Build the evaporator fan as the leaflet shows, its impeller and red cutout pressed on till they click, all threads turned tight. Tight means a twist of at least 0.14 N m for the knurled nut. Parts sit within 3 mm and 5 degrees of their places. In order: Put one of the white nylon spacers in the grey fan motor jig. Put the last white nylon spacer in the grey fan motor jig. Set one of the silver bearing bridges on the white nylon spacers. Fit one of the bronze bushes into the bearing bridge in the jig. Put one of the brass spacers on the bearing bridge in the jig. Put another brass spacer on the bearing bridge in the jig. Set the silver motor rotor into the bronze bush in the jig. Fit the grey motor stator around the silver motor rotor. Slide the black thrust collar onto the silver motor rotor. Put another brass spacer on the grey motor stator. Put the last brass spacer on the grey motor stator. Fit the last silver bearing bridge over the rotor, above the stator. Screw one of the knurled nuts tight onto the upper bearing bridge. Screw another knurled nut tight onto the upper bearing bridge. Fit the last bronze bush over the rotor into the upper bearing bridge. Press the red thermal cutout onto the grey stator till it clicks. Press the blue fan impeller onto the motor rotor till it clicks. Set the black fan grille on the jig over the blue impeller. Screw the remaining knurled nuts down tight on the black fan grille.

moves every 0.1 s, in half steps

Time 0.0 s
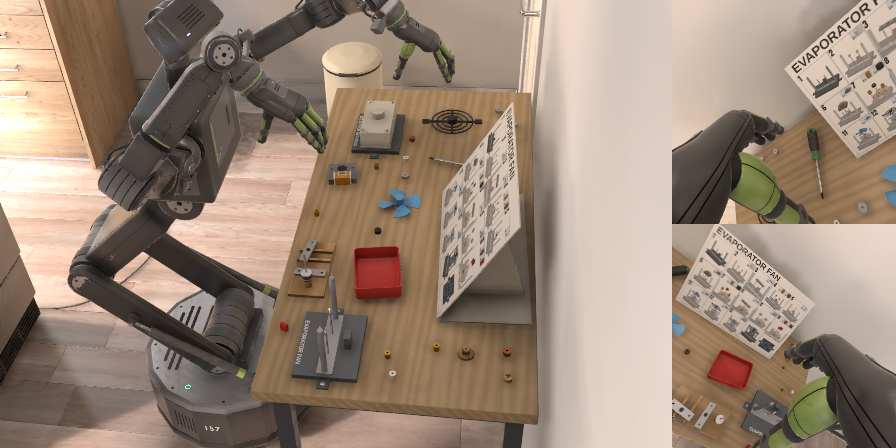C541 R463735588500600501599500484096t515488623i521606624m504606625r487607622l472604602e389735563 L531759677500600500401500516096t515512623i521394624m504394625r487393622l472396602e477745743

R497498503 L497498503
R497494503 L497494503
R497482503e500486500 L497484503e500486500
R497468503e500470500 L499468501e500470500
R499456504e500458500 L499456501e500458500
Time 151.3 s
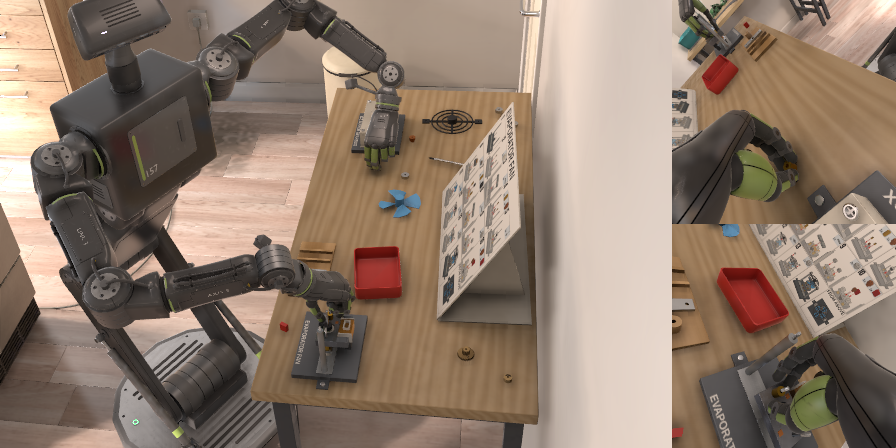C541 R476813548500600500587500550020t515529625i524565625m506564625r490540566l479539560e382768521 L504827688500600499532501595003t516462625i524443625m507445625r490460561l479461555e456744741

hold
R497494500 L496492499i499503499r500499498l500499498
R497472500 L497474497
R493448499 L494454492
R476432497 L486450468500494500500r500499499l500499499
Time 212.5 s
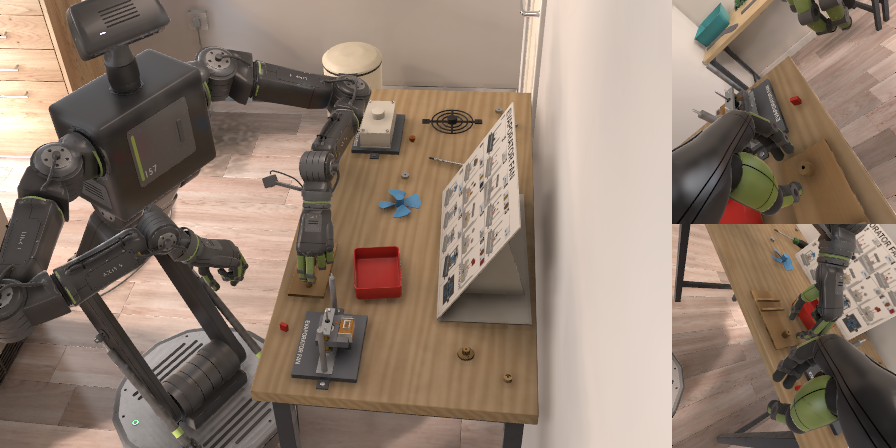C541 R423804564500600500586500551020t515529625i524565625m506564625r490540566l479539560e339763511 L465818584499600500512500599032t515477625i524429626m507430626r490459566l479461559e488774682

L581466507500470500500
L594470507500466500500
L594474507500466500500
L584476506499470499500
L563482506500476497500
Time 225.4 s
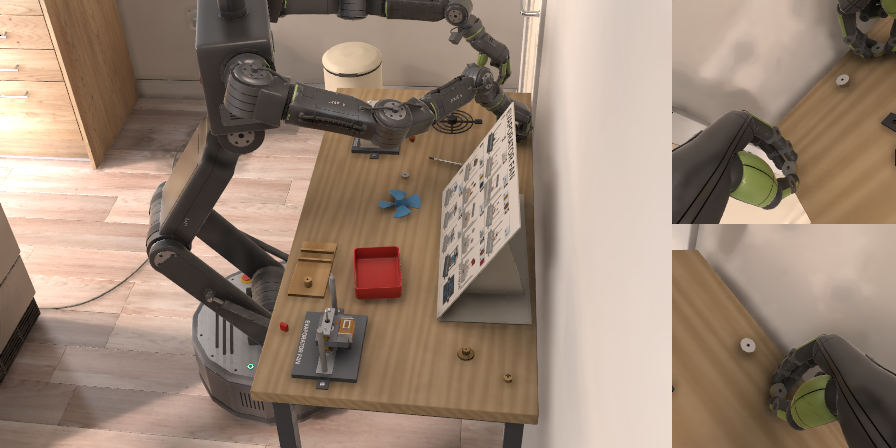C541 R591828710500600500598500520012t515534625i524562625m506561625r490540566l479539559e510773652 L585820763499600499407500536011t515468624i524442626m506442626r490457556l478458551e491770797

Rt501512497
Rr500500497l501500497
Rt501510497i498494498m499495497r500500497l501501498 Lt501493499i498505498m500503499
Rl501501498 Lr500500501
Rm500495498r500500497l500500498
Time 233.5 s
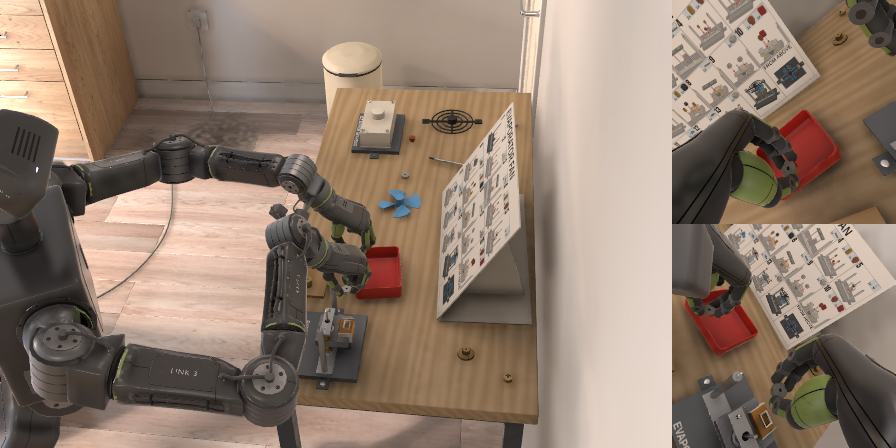C541 R485794546500600500590500544011t515535624i524561625m506560625r490543556l478542551e456762459 L489810587499600499401499511011t514468625i524441626m506442625r490457556l478458551e395768621

R520444443 L498494496
R523438437 L505486480500496500500
R523436434t500510497i498495498m500496499 L515476460500492500500
R524434432 L524466441500490500500
R524436432 L527458427500488500500
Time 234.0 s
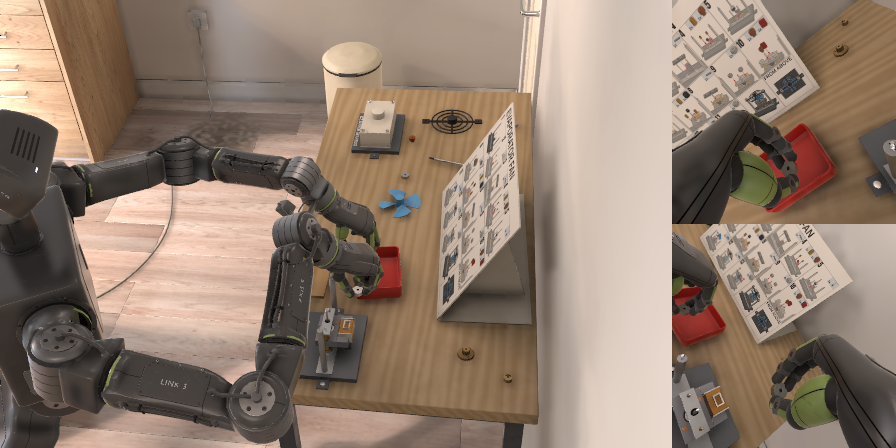C541 R491778529500600500590500545011t514535624i524561625m506561625r490543556l478542551e454755446 L492805579499600499400499506011t514468625i524441626m506442625r490457556l478458551e399766616

R523436434 L519456417500484500500
R521436435e490470464 L508458412501478499500
R520442443e490470466 L490464407501474499500
R518450451 L478470406500472500500
R511462464 L466478409500470500500e530486444
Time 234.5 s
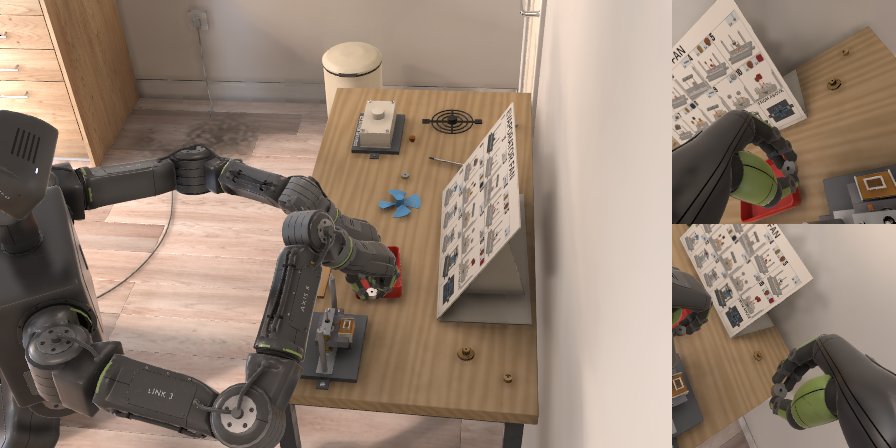C541 R498763513500600500589500545011t514535624i523561625m506561625r490543556l478542551e452748436 L492796555499600500401499485011t514468625i524441626m506442625r490457556l478458551e410761602

R506470476 L460476414500468500500e526480445
R502484489 L447488422500466500500
L438496432500466500500e515492457
L437510450500470500500e511484470
L448520468500476500500e508476483
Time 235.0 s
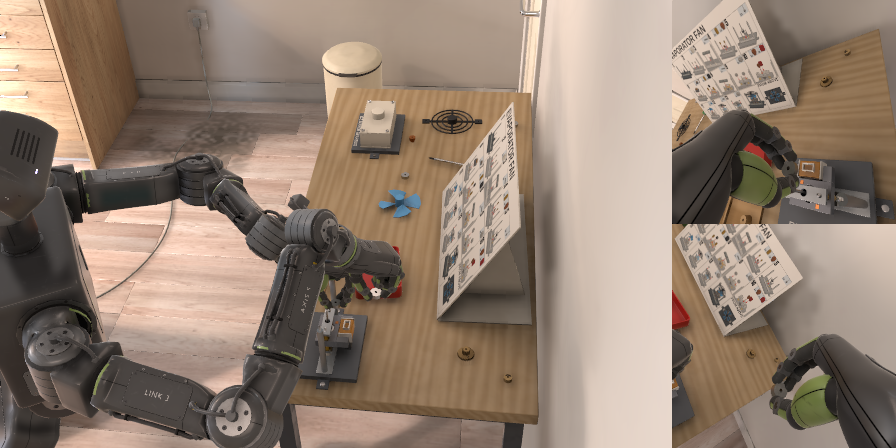C541 R499759509500600500589500545011t514535624i523561625m506561625r490543556l478542551e451746435 L480794536500600500409500459011t514468625i524441626m506442625r490457556l478458551e415757590

L465530484499486501500e505480491
L483530495e503486497
L494518500e501494499
Le500496500
hold
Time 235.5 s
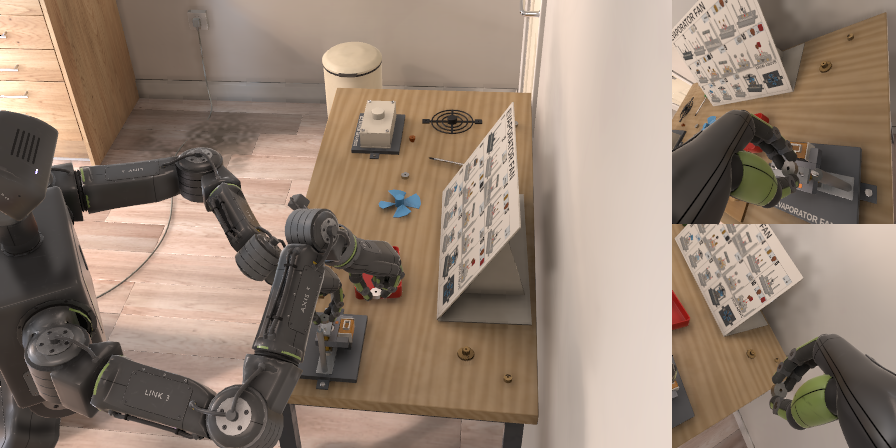C541 R499760509500600500590500545011t514535624i523561625m506561625r490543556l478542551e451746435 L474800533499600500413500451011t514468625i524441626m506442625r490457556l478458551e415754590

hold
hold
hold
R497498503 L497498503
R496498504 L496498504
hold
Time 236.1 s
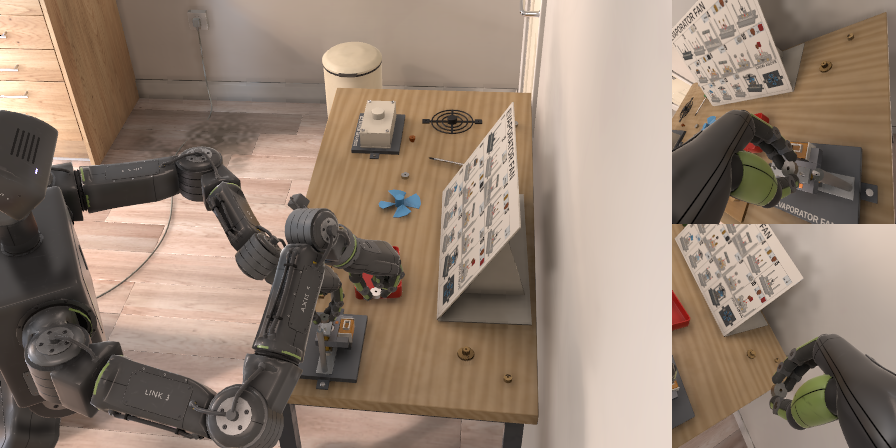C541 R499760510500600500590500545011t514535624i523561625m506561625r490543556l478542551e451746435 L474800534499600500413499451011t514468625i524441626m506442625r490457556l478458551e415754590

hold
hold
Le501518493
Le498544490
Le495558487
Le494558483
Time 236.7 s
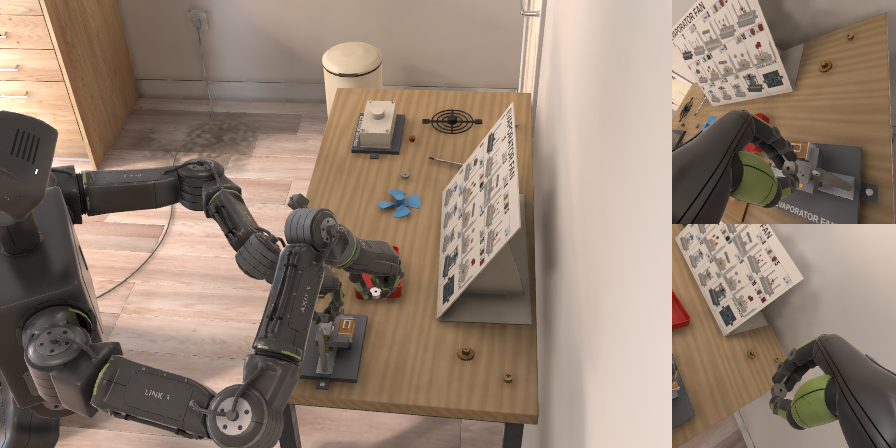C541 R499760510500600500590500545011t514535624i523561625m506561625r490543556l478542551e451746435 L474800534499600500413499451011t514468625i524441626m506442625r490457556l478458551e414761589

Le492558479
L499498501e492550479
Le497526486
hold
hold
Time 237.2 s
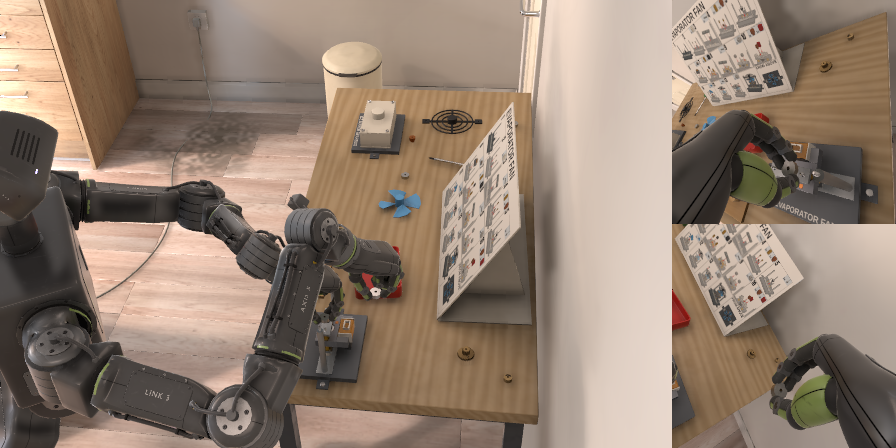C541 R499760510500600500590500545011t514535624i523561625m506561625r490543556l478542551e451747435 L474800534499600500413499451011t514468625i524441626m506442625r490457556l478458551e413771586

L496504502
L496510502e502492504
L496512502501500499500e502488507
L497510503e502490504
L497512500e500496503
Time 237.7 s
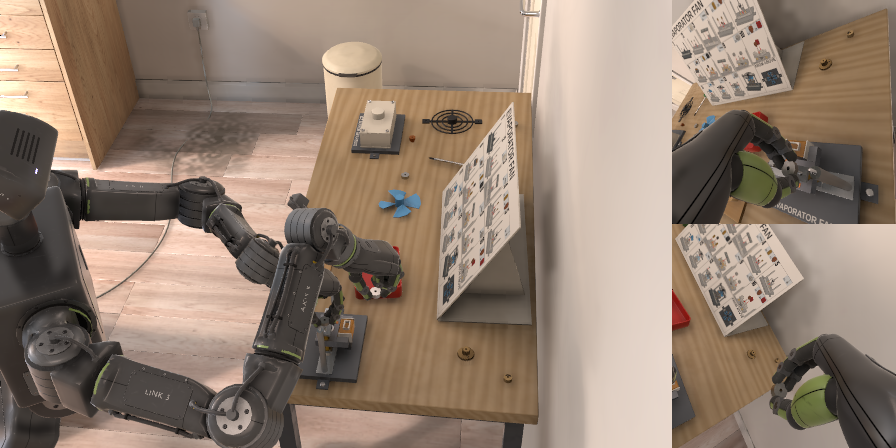C541 R499760510500600500590500545011t514535624i523561625m506561625r490543556l478542551e451746435 L474803534500600501413500451011t514468625i524441626m506442625r490457556l478458551e413770587

Rt500509498m500495498 L497512500e501494501
hold
hold
hold
L496500502
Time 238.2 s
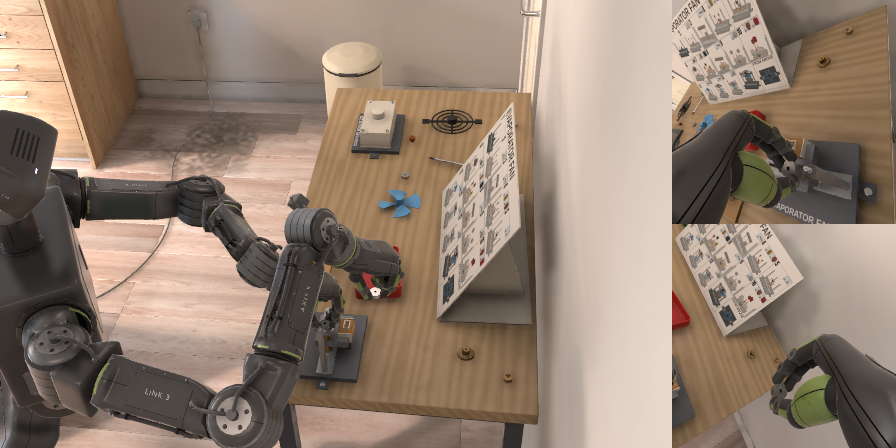C541 R499760510500600500590500545011t514535625i523561625m506561625r490543556l478542551e451746435 L474805534500600501413500451011t514468625i524441626m506442625r490457556l478458551e413769587

L496502502499498499500e503490503
L499504501e503484506
L499502501i499508497m500503499e503486503
L496502502e503490500
L497502500e503490500
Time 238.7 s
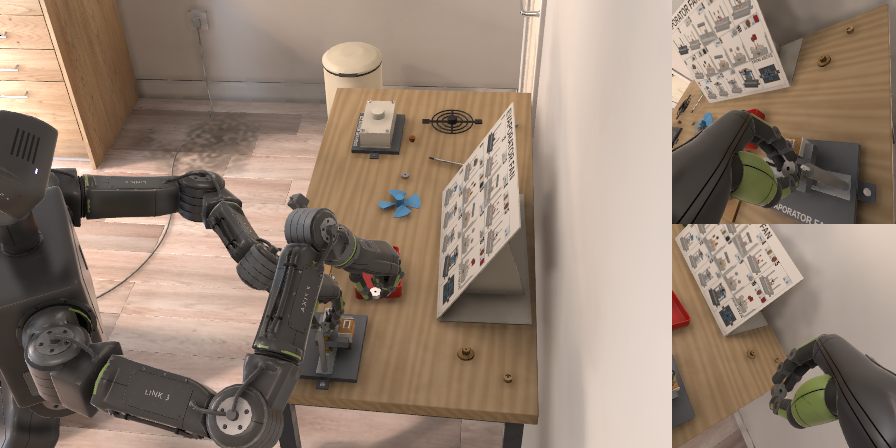C541 R499760510500600500590500545011t514535625i523561625m506561625r490543556l478542551e451746435 L474806534500600500413500450011t514468625i524442625m506441626r490457556l478458551e413766589

L497504500e502486504
Le503488500
L496500502
Lt502491497i498506498
Lt502493498i498504499m500503499
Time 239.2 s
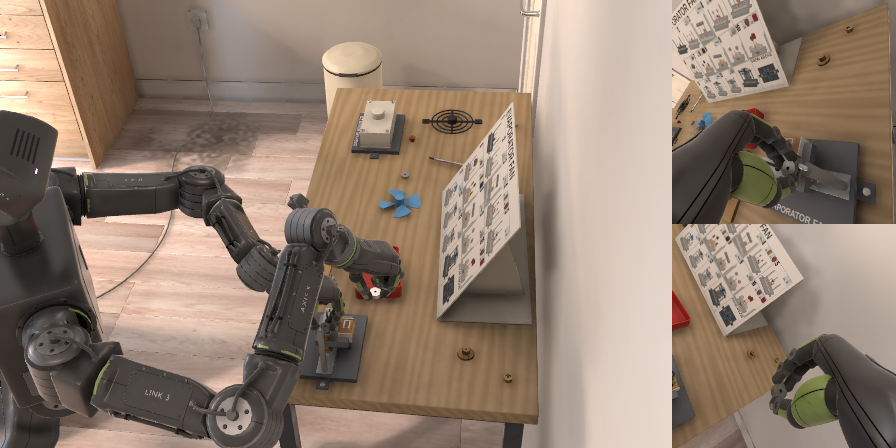C541 R499760510500600500590500545011t514535625i523561625m506561625r490543556l478542551e451746435 L474807534500600500413500450011t514468624i524442625m506441626r490457556l478458551e414764589

Lt502492498i498505499
L496500502499508501500t502489497i498507498m500505498
L496498502499548501500t503483495i498510496m500507497
L496498502500592500500i498511496e475492575
L496498502500612500500t502483494m500507497
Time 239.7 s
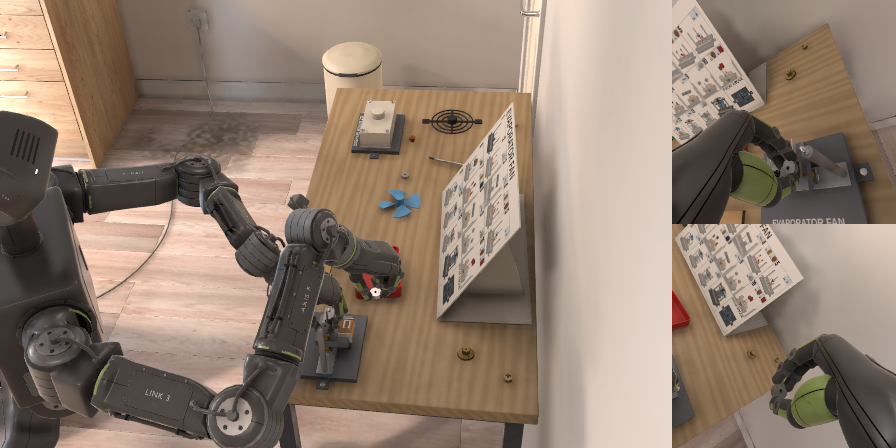C541 R499760510500600500590500545011t514535625i523561625m506561625r490543556l478542551e451747436 L474807534499600500400499493010t515467624i523441626m506442625r490457556l478458551e411764598

L496498502500612500500e472484566
L497498500499602499500
L497498500499592499500
L496498502499586499500e496500507
L496498502499582499500
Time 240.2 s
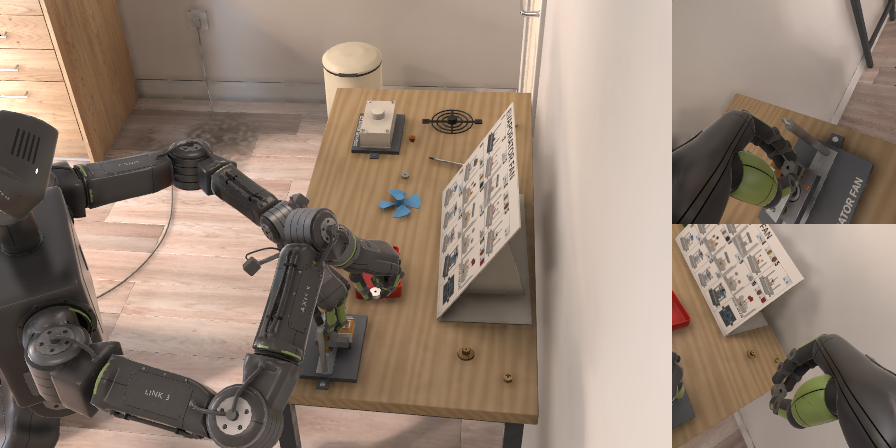C541 R499760510500600500590500545011t514535625i523561625m506561625r490543556l478542551e451747435 L474807534499600500431500573010t515467624i524441626m506442625r490457556l478458551e406761608

L496498502499566499500t501491498i499506498m500504499
Rt501510497i500495499 L496500502500536500500t500499500i500501500m500501500e507502487
L496500502500496500500t500502500i500498500m500498500
L496498502501454501500t500504500i500496500m500496500
L496498502500428500500t500506499i500492499m500492499r500501502l500501501e493514507
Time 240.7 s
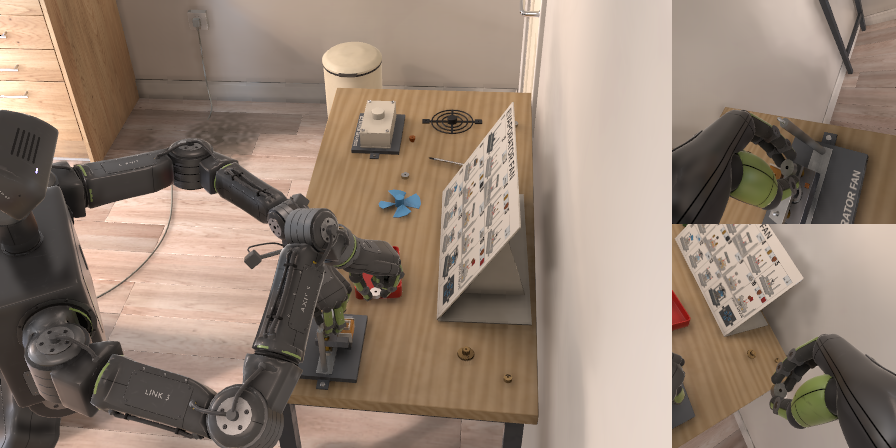C541 R499760510500600500590500545011t514535625i524561625m506561625r490543556l478542551e451746435 L474807534499600500432499573017t514470624i524438626m506438626r490458556l478458551e407761608

L499496501500416500500t501504500i500493499m500493499l500502504
L499498501500412500500t501495500i500504499m500504499r500502510l501502508e506520481
L499496499501402499500t501495500i500504500m500504500
L497498497500392500500t500494500m500504500
L497496497499386499500t500496500i500499500m500504500
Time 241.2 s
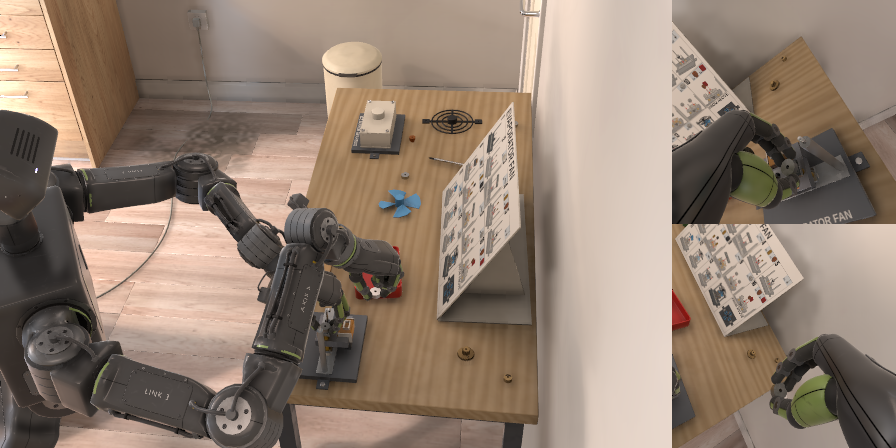C541 R499760510500600500590500545011t514535625i524561625m506561625r490543556l478542551e451746435 L474807534499600499400499492015t515468624i524437625m506438625r490460566l479461559e409765601

L496498499501394499500t500499500i500501500m500501500e532500418
L497498500501470499500t502493498i499504499m500503499r500500498l500500499
L499498501501560501500t502487495i499507498m500506497r500500497l500500497e485488546
L497496506501604501500t501487495
L497496506500610500500t500485495i499506498m500507497r500500497e472484566
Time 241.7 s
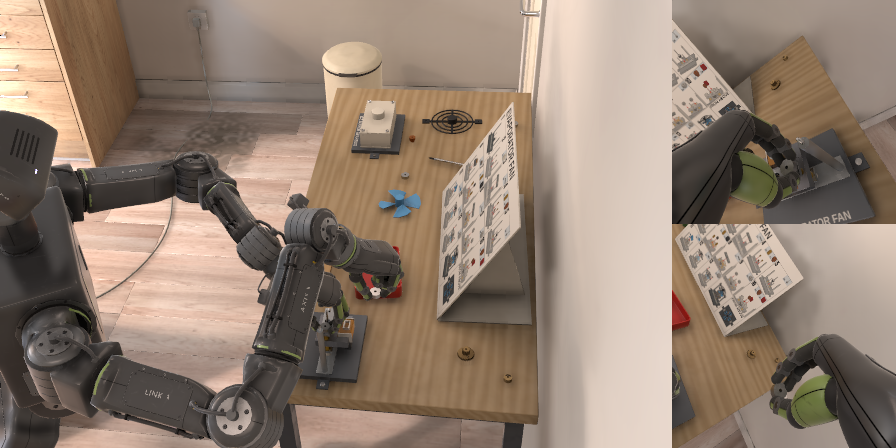C541 R499760510500600500590500545011t514535625i524561625m506561625r490543556l478542551e451746436 L474807534499600500401499511012t517466623i524440625m507439625r490460564l479460557e409764601

L499496504499604499500m499507497r500500497l501499498
L500496503499594499500t498487496l501499498
L500496503499586499500r500500497l501499498e496492510
L500496503500584500500l500500498
Rt502510497 L500496503499568499500t499492498i500503499m500504499r500500499l500500499
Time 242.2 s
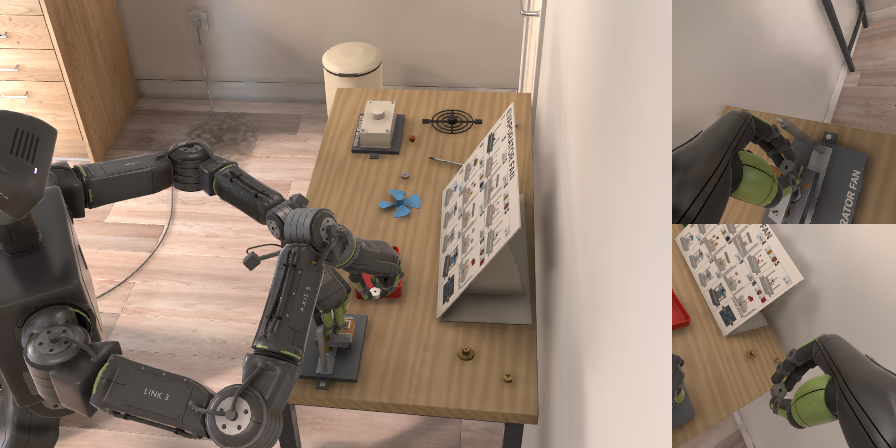C541 R499760510500600500590500545011t514535625i524561625m506561625r490543556l478542551e451746435 L474807534499600501441499581011t517466624i523440625m506439625r490460560l479459554e407762607

L500496503497536500500t500499500i500501500m500501500r500500501l500500501
L499496501497496500500t500502500i500498500m500498500
L499496501500456500500t500503500i500496500m500496500
L499496501500430500500e495504509
R496496502 L497496500500418500500m500498500e500518494
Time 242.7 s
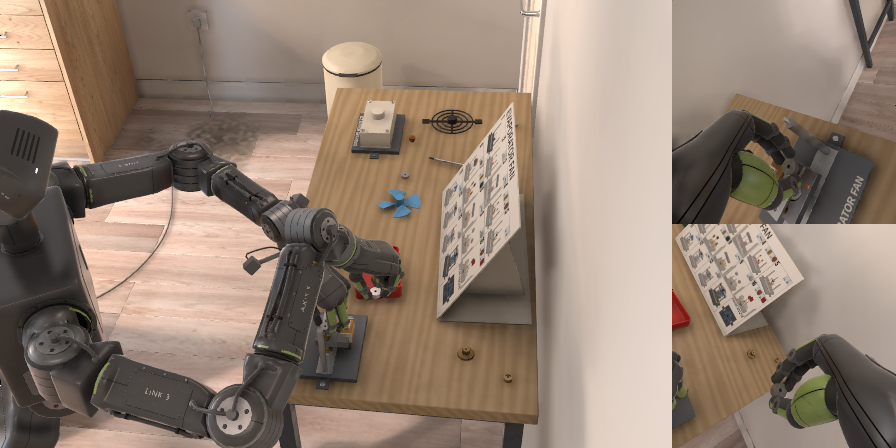C541 R499760510500600500590500545011t515535625i524561625m506561625r490543556l478542551e451746435 L474807534500600500427500568018t517469624i524436625m506436625r490460561l479459555e406762608

L496498499500410500500t498496500i500503501m500505500r500500505l500502505
Rt501509497i498494498 L499496499500398500500m500505500e517516461
L497498500500388500500i500504500m500505500l500501504
L499498499499384499500i500502499m500501499
L497500497501398499500t502491497i499504498m500503498r500500499l500499499e532496421
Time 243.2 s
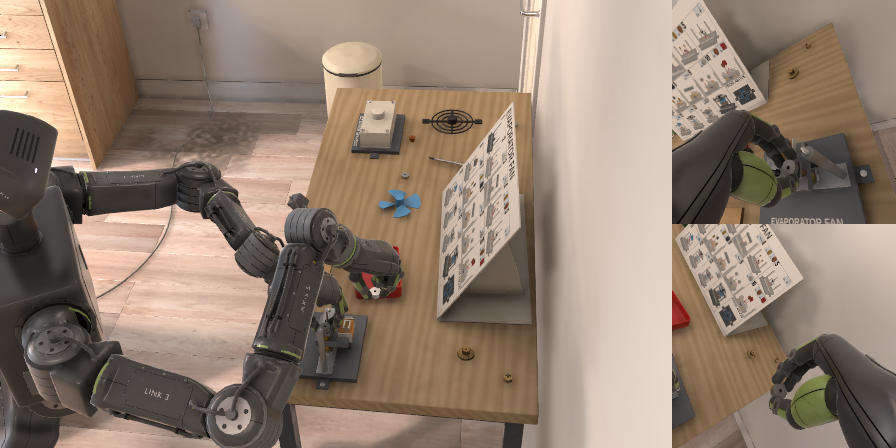C541 R499760510500600500590500545011t515535625i524561625m506560625r490543556l478542551e451746435 L474807534500600499404500471013t514468625i524439625m506440625r490460566l478461560e411767596

L497498500503478500500t503484495i499506498m500505497r500500497l501500497
L497498503501564501500t504483494i499506498m500507497l501499497e484486550
L497496506500606500500i499506498r500500497
L499496504500612500500r500500497l501500498e472484566
L501496501500604500500t500485495i498507498l500500498
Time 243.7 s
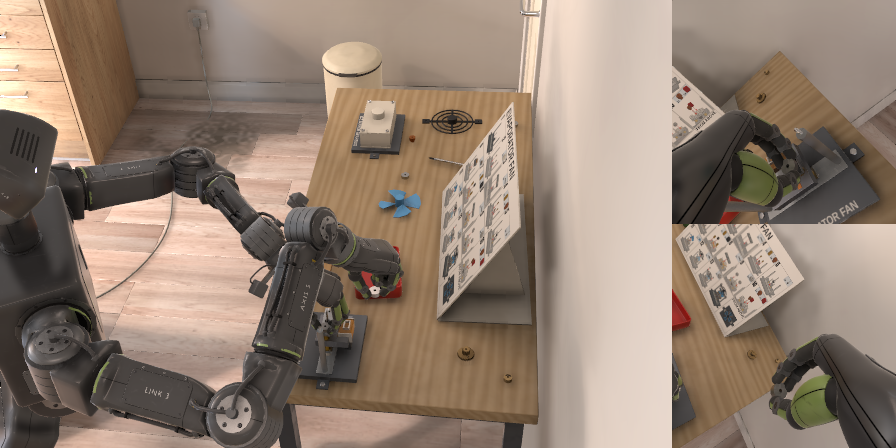C541 R499760510500600500589500545011t515535625i524561625m506560625r490543556l478542551e451746436 L474807534499600500405499532010t518465624i524439625m506441624r490460561l479460556e408764605

L500496500500594500500i498508498r500500497l500500498
L499496499499588499500e496492510
L499498501497586500500t499485495r500499497l500499498
L497498500497566500500t499492498i499504499m500503499r500500499l500500499
L497498500499532499500t501500500i500499500m500501500r500500501l500500501
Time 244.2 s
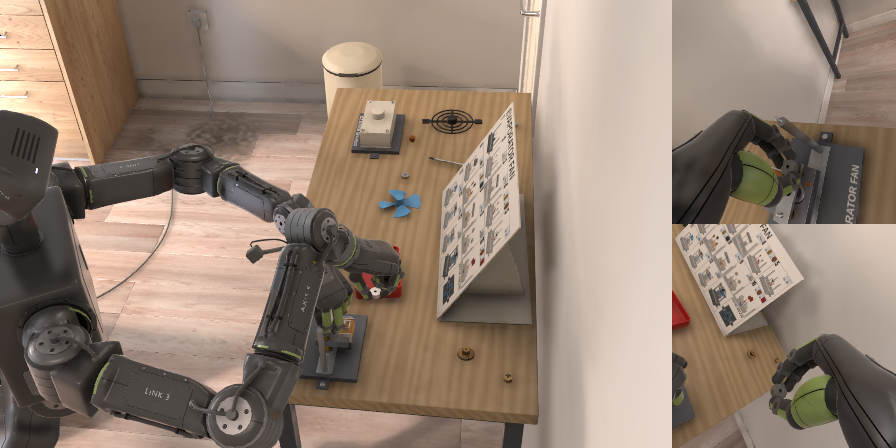C541 R499760510500600500590500545011t515535625i524561625m506560625r490543556l478542551e451747435 L474807534499600500448500586011t517466624i523439625m506441624r491460558l479460553e407763606

L497498500500492500500t500502500i500497500m500498500e500490503
L497498500500452500500t500503500i500495500m500496500e495486514
L497496500501426499500t500503500m500496500e492512509
L496496502501416499500i500498500m500497500
L499496501499410499500t498495500i500504500m501503501r499500506l500501505e508516480
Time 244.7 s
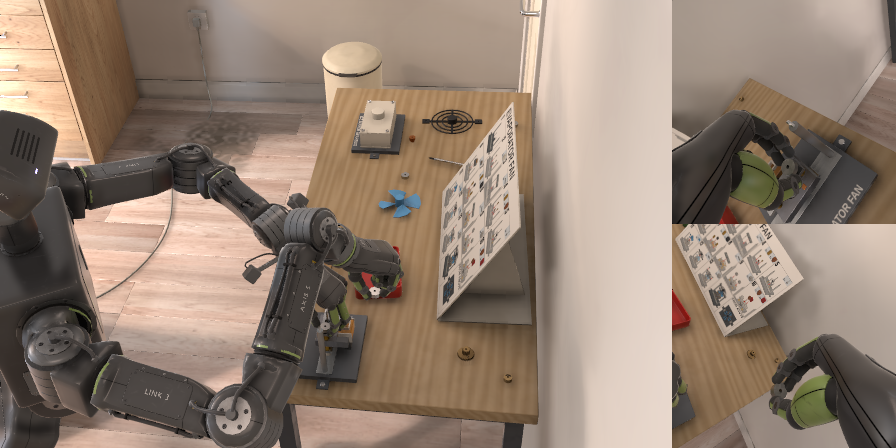C541 R499759510500600500590500545011t515535625i524561625m506560625r490543556l478542551e451746435 L474807534500600501412499547020t517470624i523435625m506437624r491460560l479460555e406763607

L499498501499404499500t498495500m501503501
L497498500500396500500t498495500i500505500m500504501
Rt500510497 L496498499500390500500t499499500m500501500e534502425
L497500497500396500500t501493498i499503499m500503499l501500500e533492419
L497498500500470500500t503486495i499505498m500505497r500500497l501500497
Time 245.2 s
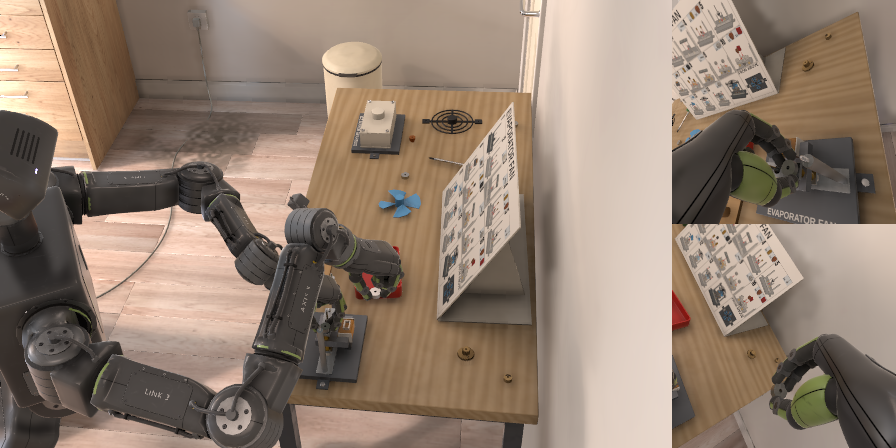C541 R499760510500600500590500545011t514535625i524561625m506561625r490543556l478542551e451746435 L474807533500600500408500461013t513467625i523439625m507440626r490460566l479461559e412765593

L497498503501558501500t505481493i499507497m499508496e485488546
L499496504500602500500
L499496504500608500500r500500497l501499497
L500496500500602500500t500483495i498508498
L501496499499594499500i498509497r500500497
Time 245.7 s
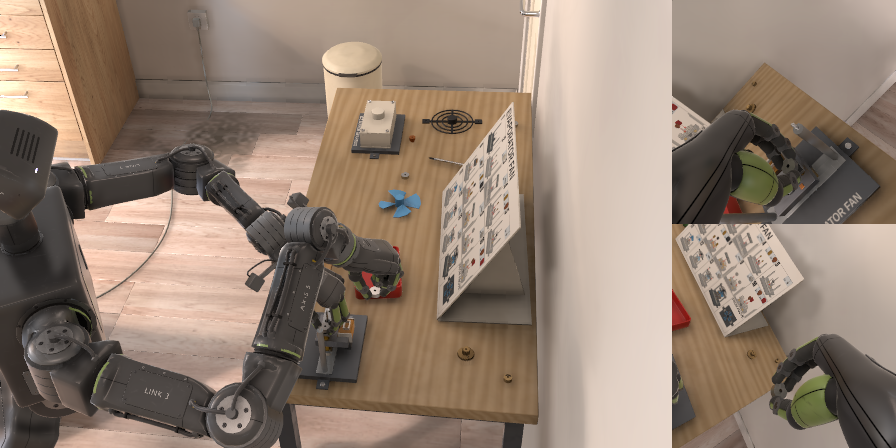C541 R499759510500600500590500545011t514535625i524561625m506561625r490543556l478542551e451746436 L474807534499600501411499546010t518465624i523439625m506442624r490460561l479460555e407763606

L499496499499590499500t498484495m500505498r500499497l500500498e495492512
L497498500499586499500
L497498500497568500500r500499497l500500498
L497496500497536500500
hold
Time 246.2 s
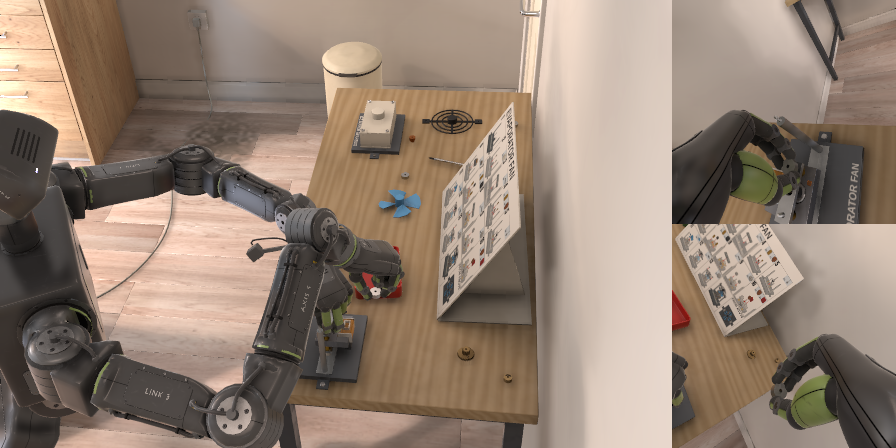C541 R499760510500600500590500545011t514535625i524561625m506561625r490543556l478542551e451746435 L474807534499600499449500586010t517465624i523439625m505442624r490459557l479460552e407763606

Lt498486495i499507498m501504498r500499499l500499499
Lt498484494i499508498m501505498
Lt499491497i499505499m500503499
L496498499t501499500i500501500m499501500r500501500l500501501
L496498499500486500500t501502500i500498500m499499500
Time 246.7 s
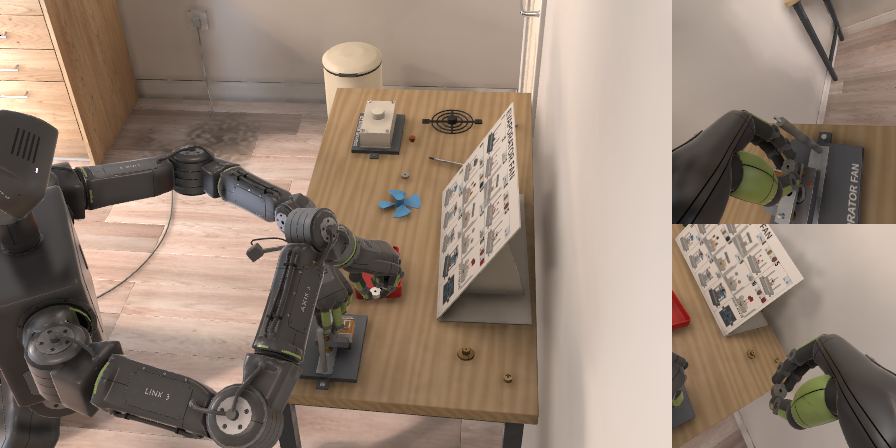C541 R499760510500600500590500545011t514535625i524561625m506561625r490543556l478542551e451746435 L474807534499600499448500586012t517467625i524439625m505441625r490459557l478460552e407764606

L497498500500454500500t501503500i500496500m500496500
L496498502500428500500t500505500i500494500m500494500r500500502l501500501
L496496502500418500500t499505500m501494500r500501502l500500503
L497496500500414500500t498495500i500505500m501504500r500500509l501501507
L499498499500404500500i500505500m501504500e517516464
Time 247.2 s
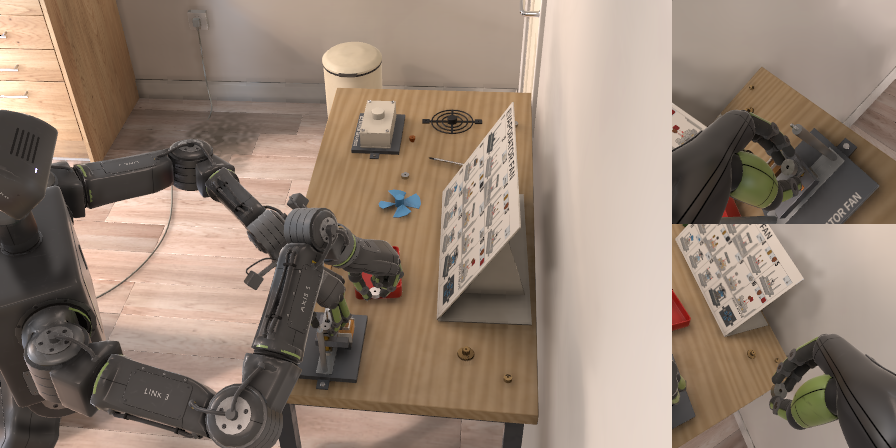C541 R499759510500600500590500545011t514535625i524561625m506561625r490543556l478542551e451746435 L474807534499600500406500533018t515470625i524436626m506438625r490460563l478461557e407761607

L497498500500392500500i500506500m500505500
L497498500500384500500t500497499i500501500m500501500
L496498499500394500500t502491497i499504498m500504498r500500499l500500499e533492419
L496498499500468500500t504484495i499506498m500506497r500500497l500500497
L499498501501558501500t504482494i499508497m499508496l501500497
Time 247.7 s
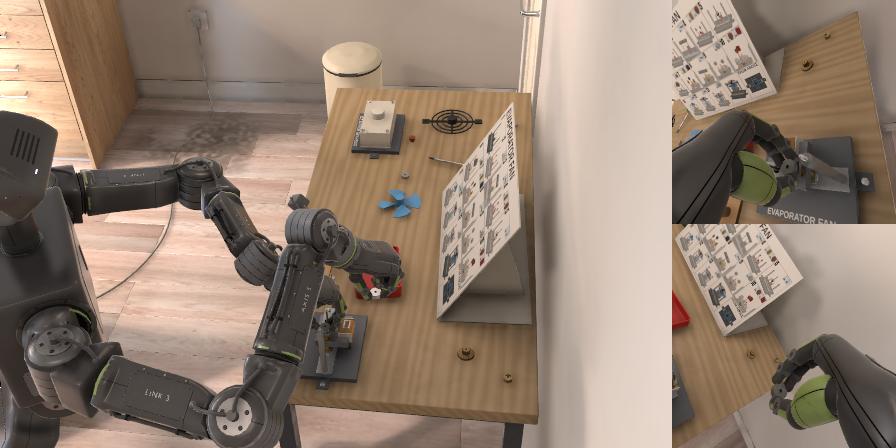C541 R499760509500600500590500545011t514535625i524561625m506561625r490543556l478542551e451746435 L474807534500600500407500464012t513466624i524439625m507439625r490460565l479461558e413763594

L499496504500602500500r500500497e472490572
L500496503499612499500i498508497r500500497l501499498e473484565
L500496500500602500500i498509497m500506498l500500498
L500496500499590499500r500500497l500500498e487492526
L499496499499584499500t500484494m500505498r500500497l500500498
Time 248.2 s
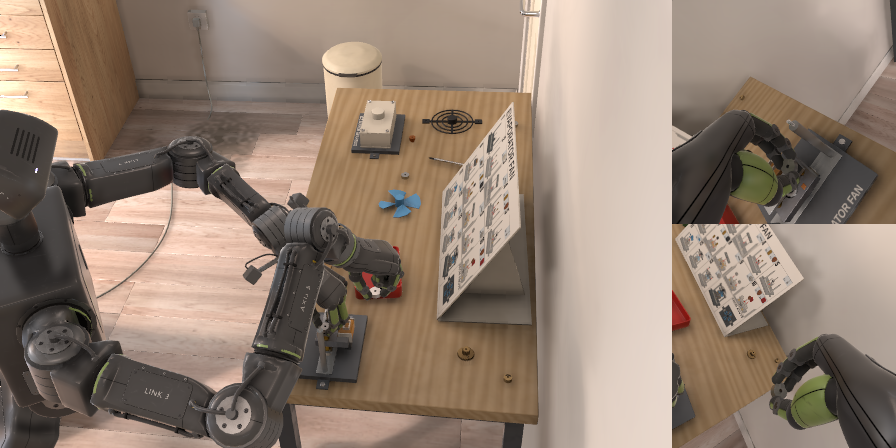C541 R499759510500600500590500545011t514535625i524561625m506561625r490543556l478542551e451746435 L474807534499600500419499559010t517465624i524439625m506442624r491460560l479461554e407760608

L497496500499580499500
L497498500497572500500t500489497i499506499m500503499
L497498500499542499500t500498500i500501500m500501500r500500501l500500501
L496496499500506500500t500502500i500498500m500498500
L496498499501462501500t500503500i500496500m500496500
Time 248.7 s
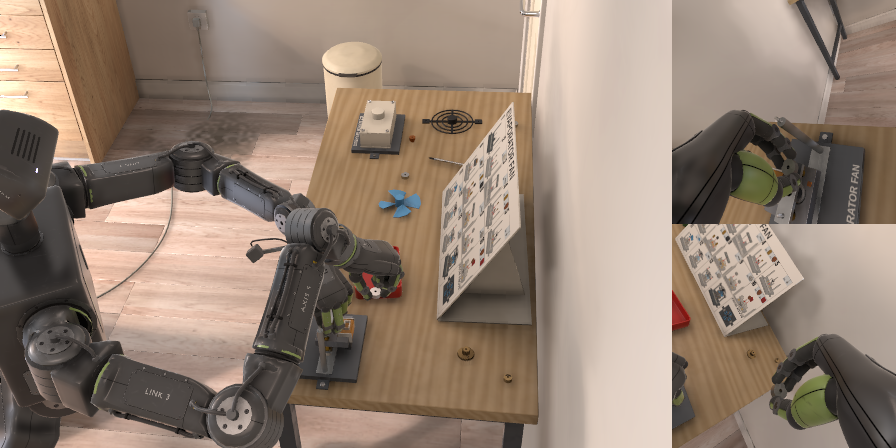C541 R499760510500600500590500545011t514535625i524561625m506561625r490543556l478542551e451746435 L475807534499600500444500583014t517468625i524438625m505440625r491460560l479460554e407762606

L494498500500432500500t500504500i500495500m500495500e493508510
L496496502501416499500i500498500e494524500
L497496503500410500500t499495500i500504500m501502501r499500506l500501505
L500496500499402499500
L497500500500394500500i500505500m501504500
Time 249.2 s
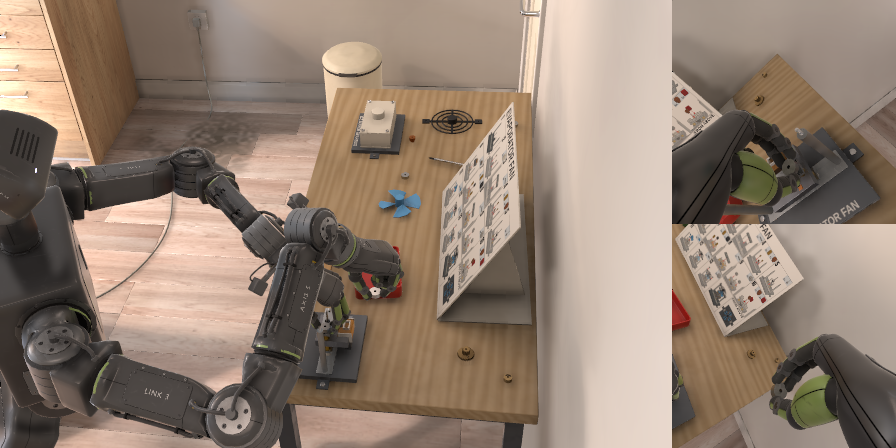C541 R499759510500600500590500545011t514535625i524561625m506561625r490543556l478542551e451746435 L474807534499600499401500516014t515468625i524438625m506439626r490460565l478461559e407764605

L496500499500390500500t500497499i499501500m500501500e534500428
L496500499500388500500t502490497i499503499m500503498r500500499l501499500e536490416
L497498500501452499500t503484495i499506498m499506497r500500497l501499498
L499498501503544500500t504481493i499508497m499508496
L499498504501598501500t504482494r500500497l501500497e473490570
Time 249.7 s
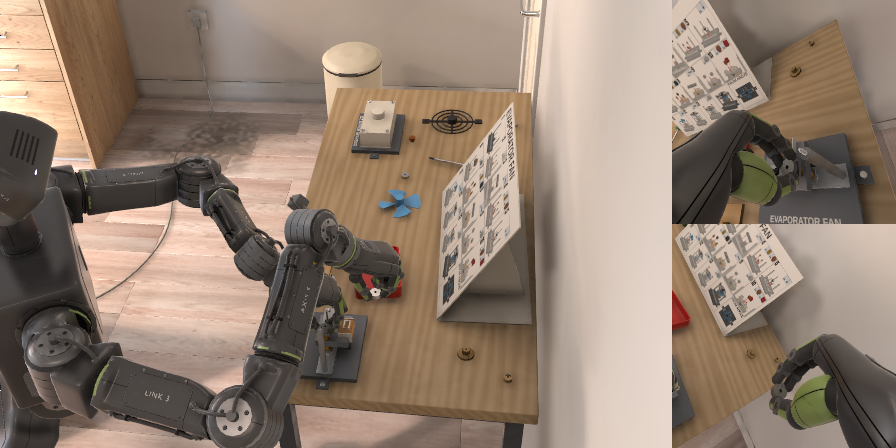C541 R499760510500600500590500545011t514535625i524561625m506561625r490543556l478542551e451746436 L474807534500600500401500486010t516465624i524440625m505441624r490460563l479461557e411763596

L500496506500610500500t503482494r500500497
L500496503500606500500i498508498m500506498l501500498
L500496500500596500500t499483494r500500497l500500498
L500496500499588499500
L499498501497584500500r500499497l500500498e500498500
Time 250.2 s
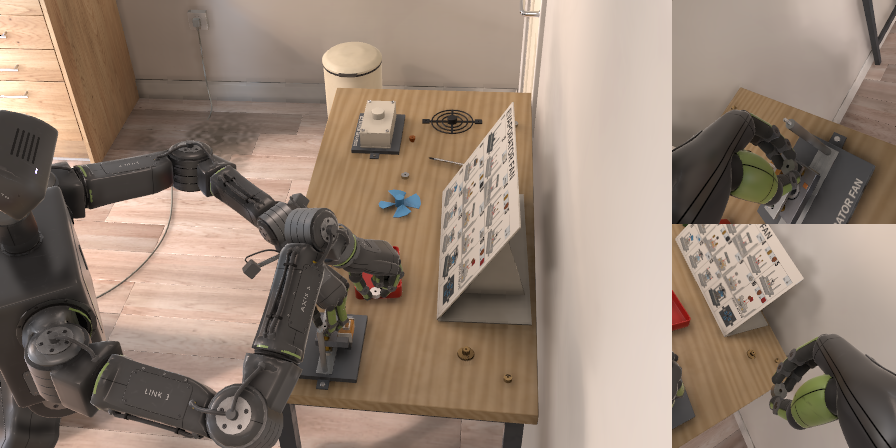C541 R499760510500600500590500545011t514535625i524561625m506561625r490543556l478542551e451747435 L474807534499600501428499569010t517465624i523439626m505441625r490460559l479461554e406762608

L499498501497576500500t499488496i499506498m500504498
L497498500499546499500t500497499i500502499m500501499r500500501l501500500
L497498500499508499500t500501500i500499500m500499500l500500501
L497498500500466500500t500503500i500496500m500496500
L497496500500434500500t500505500i500494500m500494500l500500501e493504510
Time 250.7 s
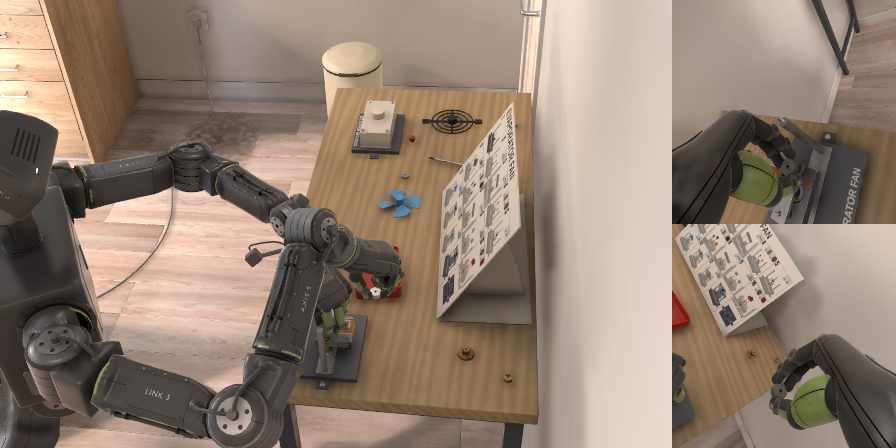C541 R499760510500600500590500545011t514535625i524561625m506561625r490543556l478542551e451746435 L474807534499600500435499576016t517468625i524436625m505439625r490460560l478461554e407762607

L497496500500418500500t499506500i500494500m501493501r500500502l500500502e496516502
L499496501500412500500t498499500i500502500m501500501r500500506l501500505
L497496500499404499500t498494500i500505500m501504501r500500506
L497498500500394497500
L496500499500390500500t499495500i500505500m500505500l500500501
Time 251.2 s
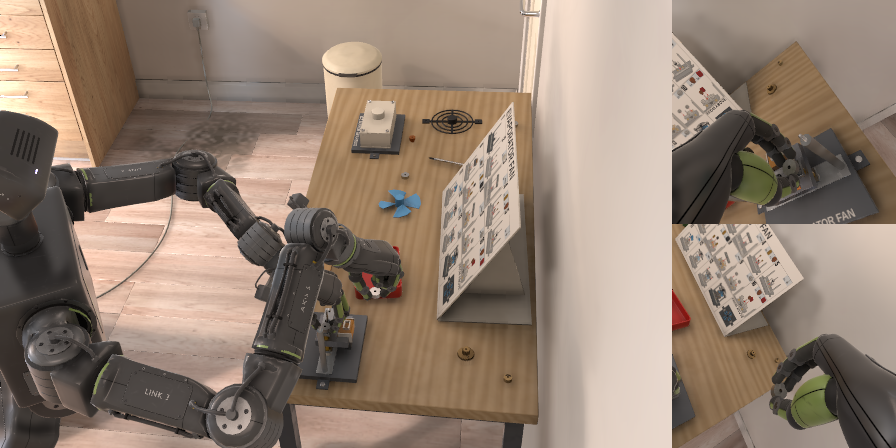C541 R499759510500600500590500545011t514535625i524561625m506561625r490543556l478542551e451747435 L474807534500600499400500498015t514468625i524438626m506439626r490460566l479461559e409764603

L497500497500388500500t501496499i500502500m500502499e536500411
L499498499500444500500t502489497i499504499m500504498r500500498l500500499e521486454
L497498500503536500500t504483494i499506497m500507496r500500497l501500497
L497498503501594501500t504482493i499507497
L499496504500610500500t504481494i499508498m499508497r500500497l501500497e470494568
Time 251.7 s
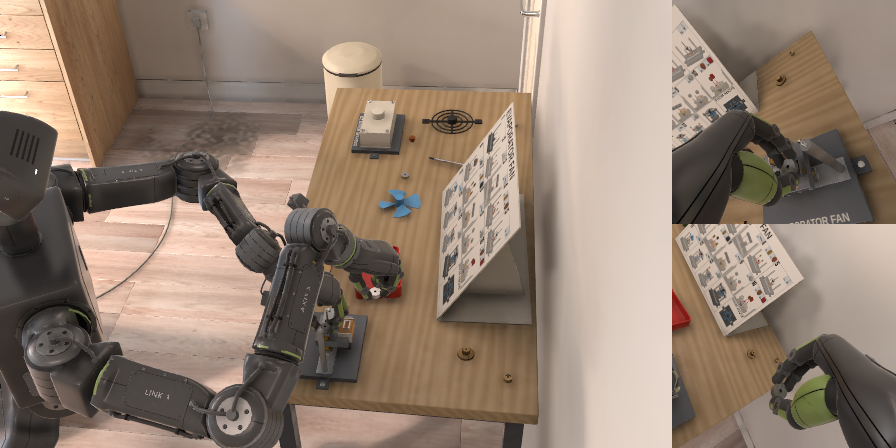C541 R499760510500600500590500545011t514535625i524561625m506561625r490543556l478542551e451746436 L474807534499600500400499494011t515466624i524439625m506441625r490460563l479461557e410763600

L500496503499606499500t502482494i498509498r500500497
L500496500499596499500t500483494i498509497l500500498
L500496500500588500500r500500497l500500498
L499498501500584500500e501492501
L497498500497578500500t498487496i499507498m500505498
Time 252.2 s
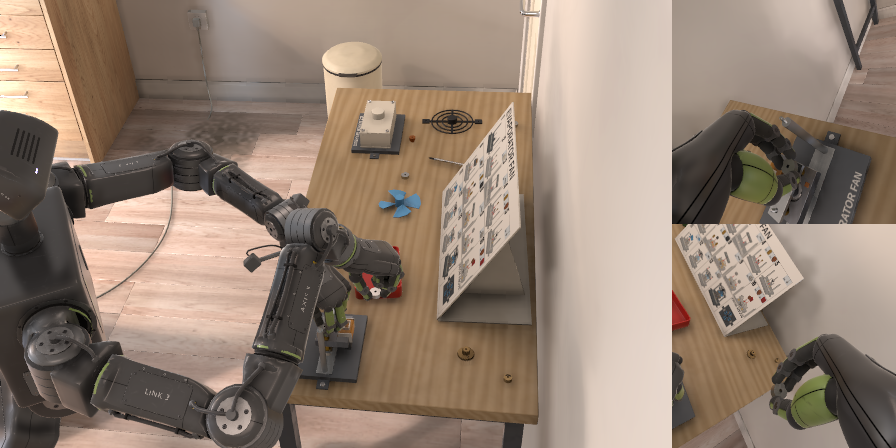C541 R499760510500600500590500545011t514535625i524561625m506561625r490543556l478542551e451747435 L474807534499600501437499578010t517465624i524439625m505442625r490460559l479461554e406762608

L497496500499548499500t499496499i500502500m500502500r500500501
L497498500499512499500t500501500i500499500m500499500l500500501
L497498500500470500500t500503500i500497500m500497500
L497498500500436500500t500504500i500495500m500494500e493502510
L496496502500418500500t499505499i500494500m500493500r500500502l500500502e496520499
